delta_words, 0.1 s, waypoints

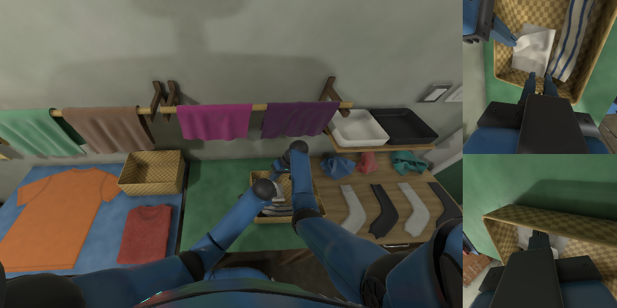R 209 786 466, -35 93 -10, 90 36 24, 2. L 149 728 345, 20 92 35, 4 34 -94, 20. Base. Head -3 52. Camera 1624, 0 78 62, 100 0 0

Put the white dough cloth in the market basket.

R right 12 away 2 cw 1 open 2 L tipnear 1 B500500500
